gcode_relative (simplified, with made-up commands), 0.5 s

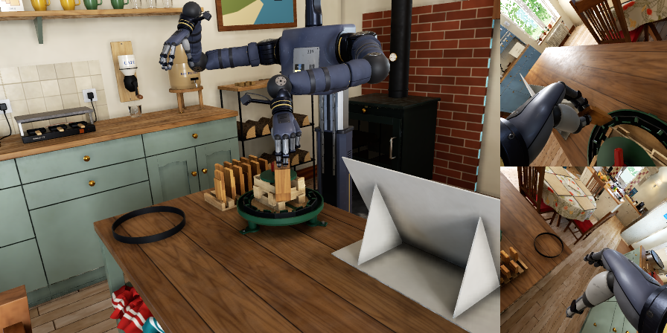R 531 -303 494, 0 0 -100, 100 0 0, 96, tips 15 -12 123, 21 106 124, 4 106 125, -13 107 122, -28 104 102. L 690 267 232, 0 0 -100, -74 -67 0, 7, tips 15 -36 124, 24 -58 125, 7 -58 125, -10 -43 56, -22 -41 51. Base. Camera 1549 895 560, -72 -63 -30, -64 77 -7

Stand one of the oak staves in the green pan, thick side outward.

T2 G91 G1 X0.3 Y-0.3 Z-18.4 A0.1 B0.1 C0.3 S0.0
